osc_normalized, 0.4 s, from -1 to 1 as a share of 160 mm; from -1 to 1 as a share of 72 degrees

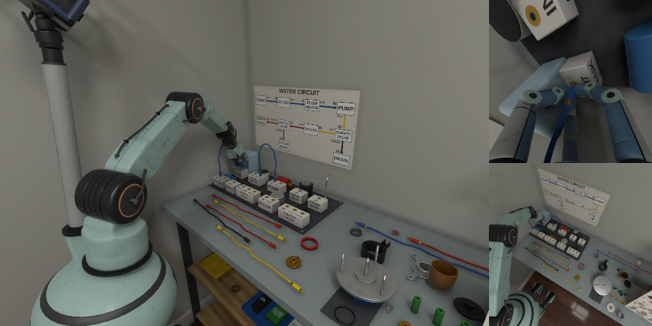R 671 330 70, 47 12 -88, -53 83 -16, 7, tips 0 -10 145, 14 8 145, -7 4 144. Base. Camera -147 -632 590, 61 70 -38, 74 -67 -5

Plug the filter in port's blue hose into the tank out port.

[0.000, -0.001, -0.039, 0.000, 0.000, 0.000, 0.83, 0.000, 0.000, 0.000, 0.000, 0.000, 0.000, 0.000, 0.000, 0.000, 0.000, 0.000, 0.000]
